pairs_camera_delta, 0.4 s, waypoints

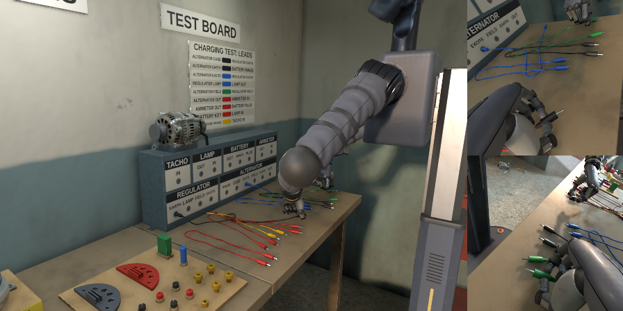R 455 174 1432, 23 97 6, -54 18 -82, 1, tips 18 35 106, 19 57 107, 7 45 63, -10 42 56, -22 41 51. L 250 237 1153, 32 91 25, 15 21 -97, 0, tips 21 -35 106, 19 -57 108, 7 -45 62, -10 -43 56, -22 -42 51. Base. Camera 496, 0 -98 -21

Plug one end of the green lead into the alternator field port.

R: position x=+0 y=+0 z=+0 grip=-1 thumb thumb_x=+1 thumb_y=+11 thumb_z=-6 index index_x=+2 index_y=-11 index_z=-6 middle middle_x=+0 middle_y=+0 middle_z=+0 ring ring_x=+0 ring_y=+0 ring_z=+0 little little_x=+1 little_y=+0 little_z=+0 | L: position x=+0 y=+21 z=+5 grip=-1 thumb thumb_x=+2 thumb_y=-13 thumb_z=-7 index index_x=+1 index_y=+11 index_z=-6 middle middle_x=+0 middle_y=+0 middle_z=+0 ring ring_x=+0 ring_y=+0 ring_z=+0 little little_x=+0 little_y=+0 little_z=+0
